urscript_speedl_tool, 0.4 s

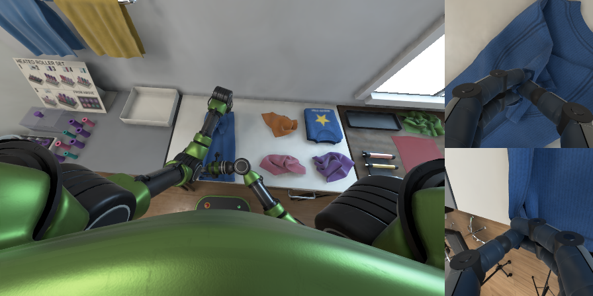R -100 767 197, -59 81 3, 81 59 -3, 0, tips 0 -3 145, 12 0 145, -12 7 147. L -31 733 523, -37 93 1, 71 27 65, 0, tips 0 7 145, 12 -3 146, -12 -4 147. Base. Head 3 66. Camera 1600, 0 91 41, 100 0 0

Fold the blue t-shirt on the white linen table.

speedl(in_tool([0.000, 0.028, 0.011, 0.00, 0.00, 0.00]), a=5) # right
rq_move(255) # right
set_thumb([0.000, 0.000, 0.000]) # right
set_index([0.000, 0.000, 0.000]) # right
set_middle([0.000, 0.000, 0.000]) # right
speedl(in_tool([-0.049, 0.056, 0.045, 0.21, 0.21, 0.03]), a=5) # left
rq_move(254) # left
set_thumb([0.000, 0.000, 0.000]) # left
set_index([0.000, 0.000, 0.000]) # left
set_middle([0.000, 0.000, 0.000]) # left
set_base([0.000, 0.000, 0.000])
set_head([0.00, 0.00])
